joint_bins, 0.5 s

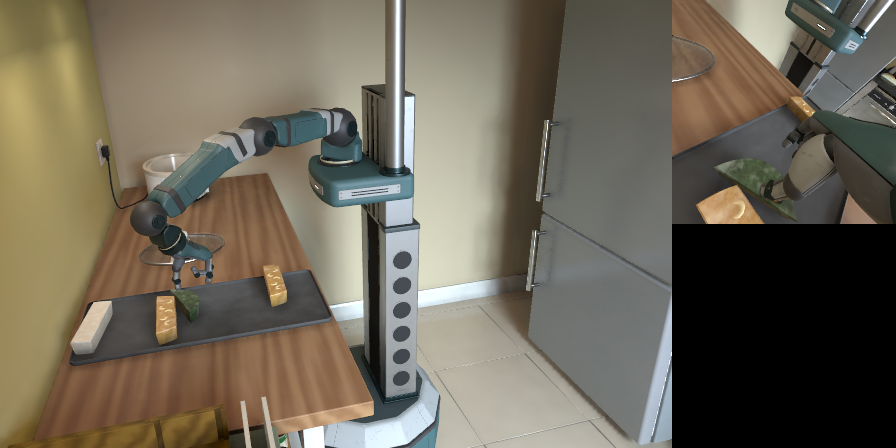R joints -39 77 37 100 -157, 522 339 83, 17 -17 -97, -93 -35 -10, 40, tips 15 9 125, 15 84 126, 6 44 74. Torso joints 726. Base. Camera 437 1579 711, -20 -90 -38, -97 24 -4

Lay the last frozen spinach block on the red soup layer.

129 151 98 135 127 106 128 128 128 128 128 128 128 128 128 128 128 128 128
